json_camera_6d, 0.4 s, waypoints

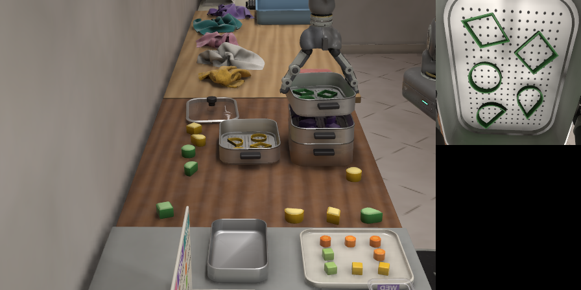R 284 -167 1937, 2 92 40, 100 -4 5, 152, tips 0 -97 173, 30 95 175, 0 95 175, -30 96 175. Base. Camera 788, -2 -92 -39
{"arm": {"position": [0.284, -0.167, 1.937], "rotation": [-0.067, -0.396, 0.916, 0.998, -0.045, 0.053], "gripper": 0.152, "thumb": [0.000, -0.097, 0.173], "index": [0.030, 0.095, 0.175], "middle": [0.000, 0.095, 0.175], "ring": [-0.030, 0.096, 0.175]}, "base": [0.000, 0.000, 0.000]}

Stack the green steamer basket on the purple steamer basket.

{"arm": {"position": [0.287, -0.147, 1.916], "rotation": [0.050, -0.390, 0.920, 0.999, -0.001, -0.055], "gripper": 0.152, "thumb": [0.000, -0.074, 0.181], "index": [0.030, 0.083, 0.180], "middle": [0.000, 0.083, 0.179], "ring": [-0.030, 0.082, 0.180]}, "base": [0.000, 0.000, 0.000]}
